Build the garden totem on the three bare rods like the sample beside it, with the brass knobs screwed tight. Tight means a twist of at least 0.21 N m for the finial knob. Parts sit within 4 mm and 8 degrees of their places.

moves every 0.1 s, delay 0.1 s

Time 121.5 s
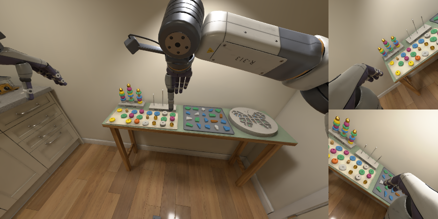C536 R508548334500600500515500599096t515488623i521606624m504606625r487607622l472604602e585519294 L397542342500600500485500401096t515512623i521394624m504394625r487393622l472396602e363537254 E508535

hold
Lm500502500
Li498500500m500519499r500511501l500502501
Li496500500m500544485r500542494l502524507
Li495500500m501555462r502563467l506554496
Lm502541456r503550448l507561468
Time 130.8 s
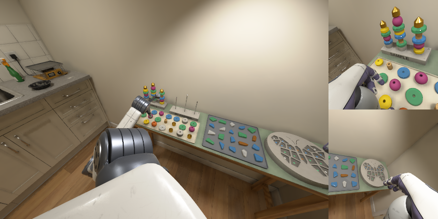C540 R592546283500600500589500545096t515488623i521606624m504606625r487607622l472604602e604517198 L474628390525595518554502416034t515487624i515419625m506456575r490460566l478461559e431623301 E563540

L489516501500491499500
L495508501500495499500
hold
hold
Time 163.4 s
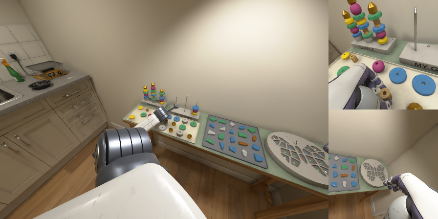C540 R592546283500600500589500545096t515488623i521606624m504606625r487607622l472604602e604517198 L504646392529595514543500410008t515470624i515437625m506456573r490460565l479461559e436621314 E563540

L500489500m500500497r500500497l501500498e498496505
L507479502i501510497m500500497r500500497l500500498e504495514
L519471506m500500497r500500497l500500498e514495525
L531467509e525494535
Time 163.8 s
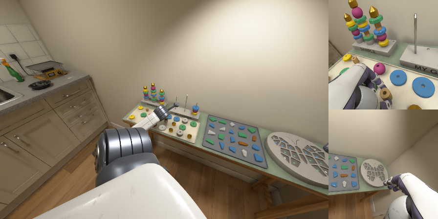C540 R592546283500600500589500545096t515488623i521606624m504606625r487607622l472604602e604517198 L505642392529595514543500410008t515470624i516438625m506456569r490460561l479460555e436620316 E563540

L540465512m500500497r500499497l500499498e533492541
L544466513e538490542
L544467513m500500497l500499498e541487540
L544467513m500499498r499499499l500499498e543485536
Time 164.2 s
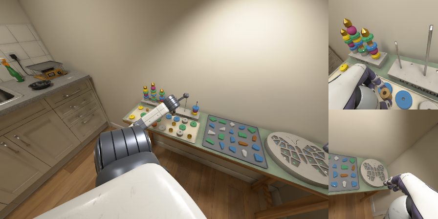C540 R592546283500600500589500545096t515488623i521606624m504606625r487607622l472604602e603517198 L519628396529595514543500410008t515470624i516438625m506456566r491459558l479459553e448617331 E563540

L545466513e545484533
L545467513e547483528
L545467513m500499499r500499499e548482524
L546471513
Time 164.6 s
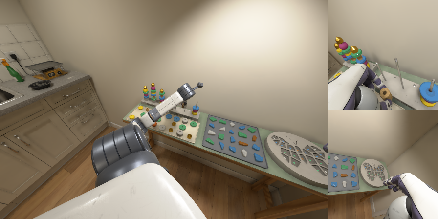C540 R592546283500600500589500545096t515488623i521606624m504606625r487607622l472604602e604517198 L537615401529595514543500410008t515470624i516438625m506455564r490459557l478458551e467610345 E563540

L547479513
L542487512
L532495509
L519499505
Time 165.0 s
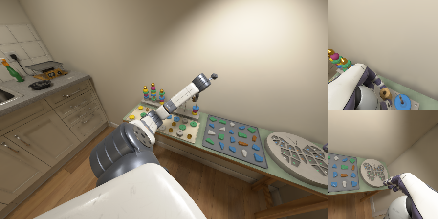C540 R592546283500600500589500545096t515488623i521606624m504606625r487607622l472604602e603517198 L555606406529595514543500410009t515470624i516438625m507455563r490458556l478458551e486604350 E563540

hold
L501500501
hold
hold
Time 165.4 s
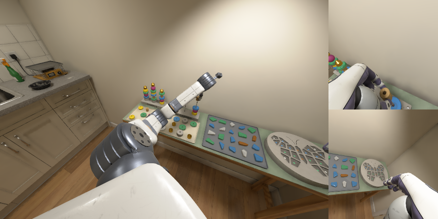C540 R592546283500600500589500545096t515488623i521606624m504606625r487607622l472604602e604517198 L560606408529595514543500410009t515470624i516438625m507455563r490458556l478458551e491603350 E563540

L500503499
L500506499
L500510499
L500512500
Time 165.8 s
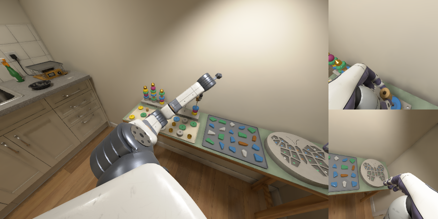C540 R592546283500600500589500545096t515488623i521606624m504606625r487607622l472604602e604517198 L560607408529595514543500410009t515470624i516438625m507455563r490458556l478458551e491604350 E563540

L500513500
L500515500
L500521500
L500526500e492508495
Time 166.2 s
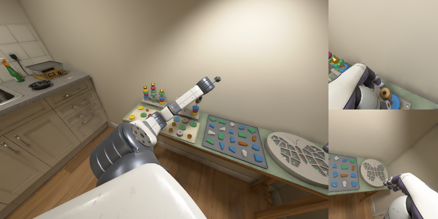C540 R592546283500600500589500545096t515488623i521606624m504606625r487607622l472604602e604517198 L560612408529595514543500410009t515470624i516438625m507455563r490458556l478458551e489606348 E563540

L500523500
L500516500
L500508500
hold
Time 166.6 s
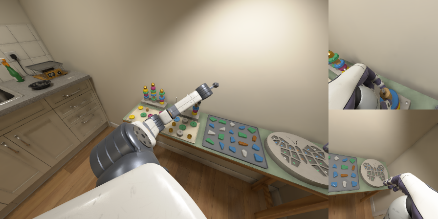C540 R592546283500600500589500545096t515488623i521606624m504606625r487607622l472604602e604517197 L560621407529595514543500410009t515470624i516438625m507455563r490458556l478458551e487609347 E563540

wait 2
Lt501495499i501505499
Lt501500500i500501500
Lt500502500i500498500
Lt500504500i500496500
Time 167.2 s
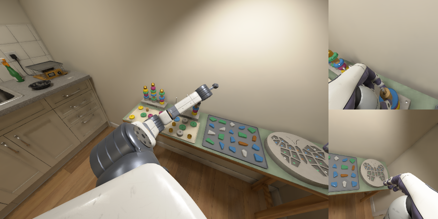C540 R592546283500600500589500545096t515488623i521606624m504606625r487607622l472604602e604517198 L560622408529595514543500410010t515470624i516437626m507455563r490458556l478458551e487609346 E563540

Lt500510500i500489500m500500502r500501502l500501501
Lt500518500i500481500m500502507r500503503l501503503
Lm500502507r500501506l500502505
Lm500501507r500500504l500501503
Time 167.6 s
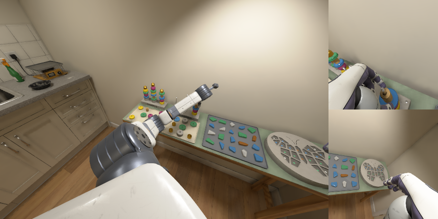C540 R592546283500600500589500545096t515488623i521606624m504606625r487607622l472604602e604517198 L560622408529595514543500410025t515481624i516425626m507455565r490459558l478460552e487609346 E563540

Li499497500m500500505r500501503l500500502
Lr500500502l500499503
Lm500500502r500500502
Lr500500502
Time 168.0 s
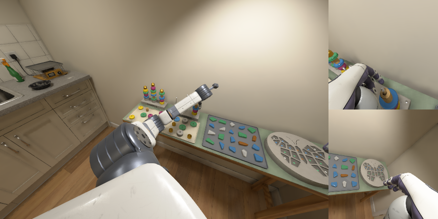C540 R592546283500600500589500545096t515488623i521606624m504606625r487607622l472604602e604517198 L560621408529595514543500410039t515490624i515416626m507456573r490461563l478461556e487609347 E563540

L497500497r500500502l501500501
L492501491r500500502
L483504482
L473509471l500501501
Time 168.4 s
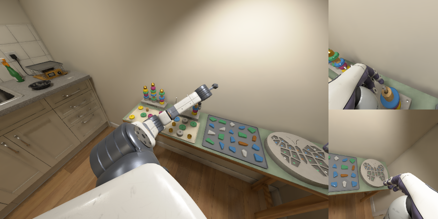C540 R592546283500600500589500545096t515488623i521606624m504606625r487607622l472604602e603517198 L559622406529595514543500410039t516490624i515416626m506457574r490460565l479460559e485609346 E563540

L466515463
L464521460e455515482
L465524461e455513479
L466525462e457512476
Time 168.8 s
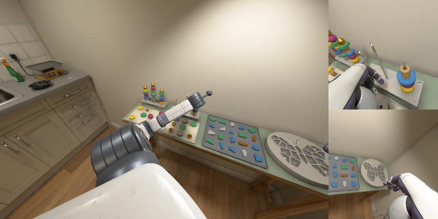C540 R592546283500600500589500545096t515488623i521606624m504606625r487607622l472604602e604517198 L547627393529595515543501410039t515490624i515416626m506457574r490460566l478461559e470615341 E563540

L471522467e463509477
L479516476e473506483
L488509486e485503490
Le494502495
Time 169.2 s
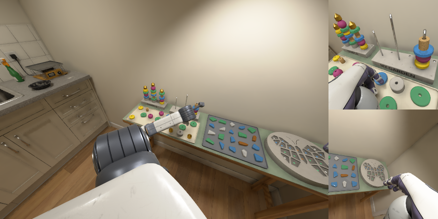C540 R592546283500600500589500545096t515488623i521606624m504606625r487607622l472604602e604517198 L535635380529594515543501410039t515490624i515416626m507457574r490460566l478461559e456619332 E563540

hold
hold
hold
L500506500500500499500
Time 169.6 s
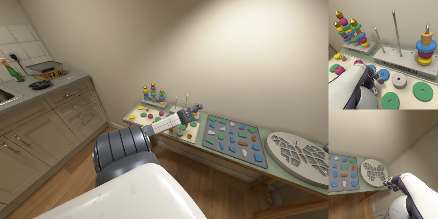C540 R592546283500600500589500545096t515488623i521606624m504606625r487607622l472604602e603517197 L534636379529595514543500410039t515490624i515416626m507457574r490460566l478461559e454619331 E563540

L500512500
L500521500
L500525500
L500523500e497503494
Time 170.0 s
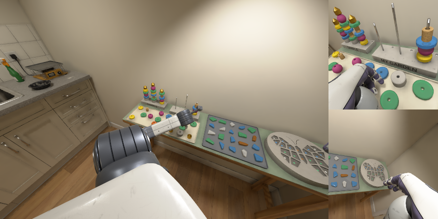C540 R592546283500600500589500545096t515488623i521606624m504606625r487607622l472604602e604517198 L534641379530594514543500410039t515490624i515416626m506457574r490460566l478461559e453620329 E563540

L500516499e498501497
L500508500
hold
hold
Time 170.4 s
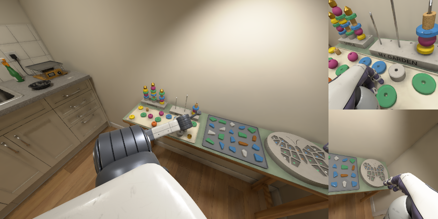C540 R592546283500600500589500545096t515488623i521606624m504606625r487607622l472604602e604517198 L534648379530594514543500410039t515490624i515416626m506457574r490460566l478461559e452621327 E563540

Lt499495501i500504500
hold
Lt500495500
Lt500497500i500505500
Lt500497500i500505500
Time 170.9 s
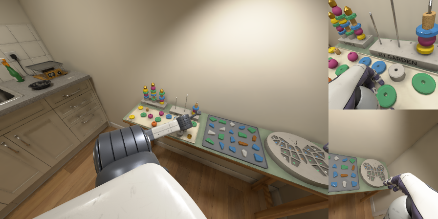C540 R592546283500600500589500545096t515488623i521606624m504606625r487607622l472604602e604517198 L534647379530594514543500410033t515486625i515420626m507457574r490460566l478461559e452621327 E563540

Lt500497500i500505500
Lt500496500i500506500
Lt500495500i500506500
Lt500495500i501502500
Lt500496499i501505499
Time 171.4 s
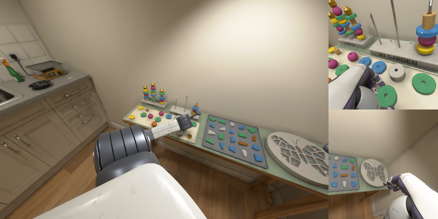C540 R592546283500600500589500545096t515488623i521606624m504606625r487607622l472604602e604517198 L534647379530594514543500410028t515484625i515426626m507457574r490460566l478461559e452621327 E563540

Lt500492499i501510498m500500497r500499498l501499498
Lt500491499i501511498r500500497
Lt500490498m500500497r500500497l501500497
Lt500492499i501508499m500500497r500500497l500500498
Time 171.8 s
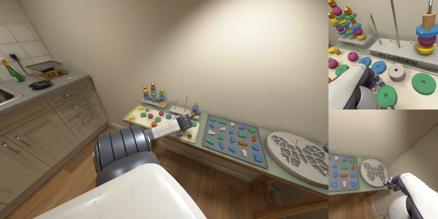C540 R592546283500600500589500545096t515488623i521606624m504606625r487607622l472604602e604517198 L534647379530594514543500410027t515483625i515427626m507456571r490460563l479460557e452621327 E563540

Lt500495499i500506499m500500497r500500497l500500498
Li500505499m500500497l500500498
Lr500499498l500499498
hold
Lt501493499i501507499
Lt501492499r499499499
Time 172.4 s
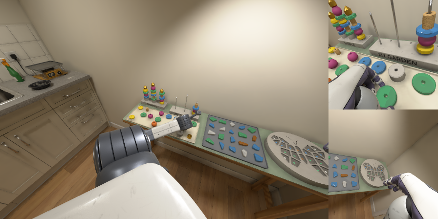C540 R592546283500600500589500545096t515488623i521606624m504606625r487607622l472604602e604517198 L534648379530594514543500410027t515484624i515427625m507456567r490459560l479459554e452621327 E563540

Lt501491499i501508499m500499498l500500499
Lt500490499i501509499r500499498l500500498
Li501510498m500500497r500499498l500499498
Lm500500498r500499498
Lt501493500i501507499
Lt501495500i501505500m500500501r500500501l501501501
Li501505499m500500502l501501502
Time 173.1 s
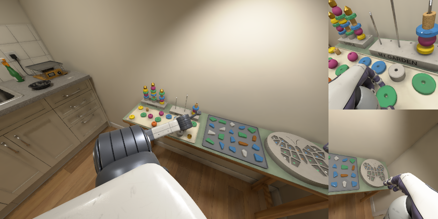C540 R592546283500600500589500545096t515488623i521606624m504606625r487607622l472604602e604517198 L534647379530594514543500410027t515483625i515427625m507456564r490458557l478458552e452621327 E563540

Lm500500503r500501502
Li500506499r500501502
hold
hold
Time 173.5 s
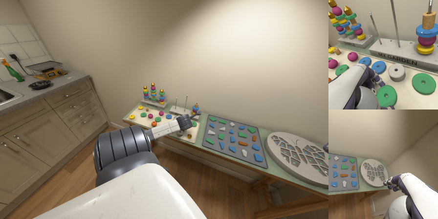C540 R592546283500600500589500545096t515488623i521606624m504606625r487607622l472604602e604517198 L534647379530594514543500410027t515483625i515426625m507456567r490459560l479459554e452621327 E563540

Lt500493499i501508499
Lt500495499i501506499
Ll500500501
Lm500500501
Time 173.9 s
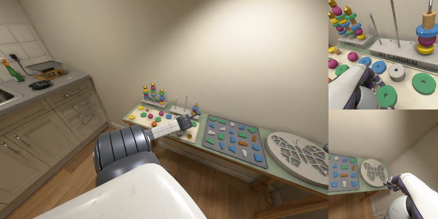C540 R592546283500600500589500545096t515488623i521606624m504606625r487607622l472604602e604517198 L534648379530594514543500410027t515484624i515427625m507456567r490459560l479459554e452621327 E563540

Lt500494499
Lt501493499i501507499
Lt501491499i501508499m500500499r500499499l500500499
Li501509499m500500498r500499498l500500498
Lt500490499i501510498m500500497l500499498
Lm500500497r500499498l500499498
Lt500492499i501508498r500499498
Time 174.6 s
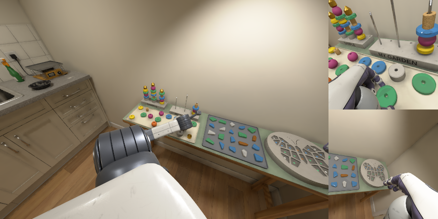C540 R592546283500600500589500545096t515488623i521606624m504606625r487607622l472604602e604517198 L534648379530594514543500410027t516483624i515427626m507456566r490458558l478459553e452621327 E563540

Lt501493499i501507499
Lt501492499i501508499
Lt501490499i501509499
hold
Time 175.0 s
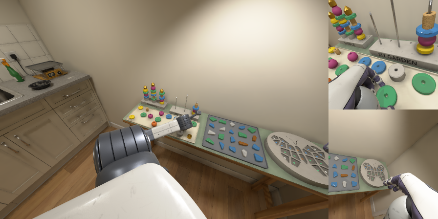C540 R592546283500600500589500545096t515488623i521606624m504606625r487607622l472604602e604517198 L534648379530594514543500410027t515483624i515427625m507456564r490457557l478458552e452621327 E563540

L500499500m500499499
L500493500t501492499i501508499
L501485502t500495499i500506499m500500501
L506473508m500501503r500501502l501501501
L512464514l501501502
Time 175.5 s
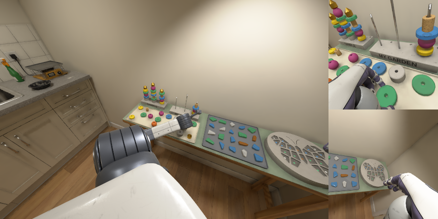C540 R592546283500600500589500545096t515488623i521606624m504606625r487607622l472604602e604517197 L534645379530594514543500410027t516483624i515427626m507455563r490457557l478458552e452621328 E563540

L518459520m500501503r500501503e529488527
L522458525t500493500m500500501e533485529
L523458527t500492500i501507499r499500500e535483528
L523458527t501491499i502508499m500500499l500500499e537482526
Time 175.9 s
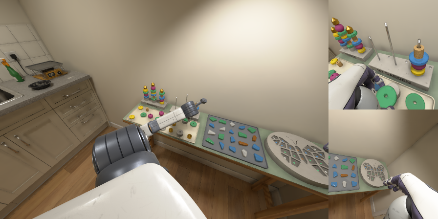C540 R592546283500600500589500545096t515488623i521606624m504606625r487607622l472604602e603517198 L540630386530594514543500410027t515484624i514427625m507456567r490458560l479459554e463617337 E563540

L523459526t501490499i502509499m500500498r500499498e537480524
L524460527i501510498m500499497r500499498l500499498e537478521
L527468530r500499498e537478518
L528479532r500499498e535480514
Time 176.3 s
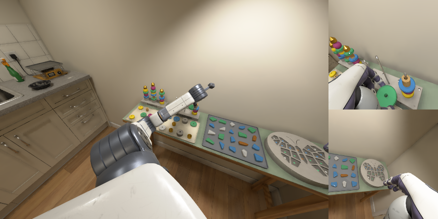C540 R592546283500600500589500545096t515488623i521606624m504606625r487607622l472604602e603517198 L550613397530594514543500410027t515483625i515427626m507456565r490458558l478459552e477609346 E563540

L523490526
L516496518
L508500509
Lt500493499i501506499
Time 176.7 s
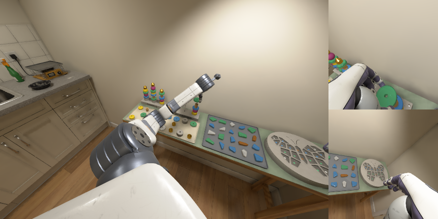C540 R592546283500600500589500545096t515488623i521606624m504606625r487607622l472604602e603517197 L559607407530595514543500410027t515483625i515427625m507455564r490457556l478458551e488603350 E563540

Lt500495499i501505499m500501501r500501501l501501501
Lm500501503r500501502l501501502
Lr500501503
L500502499t501493499l500500502
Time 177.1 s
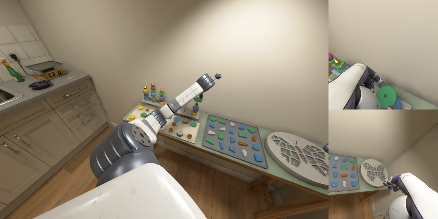C540 R592546283500600500589500545096t515488623i521606624m504606625r487607622l472604602e604517198 L560608408530594514543500410027t515484624i515427625m507456565r490458557l479459552e489603350 E563540

L501504499t501492499i501507499l500500501
L501508500t501491499i501508499r500500499
L501511500i501509499m500500499l500500499
L500512500t501490499i501510499m500499498r500499498l500499498
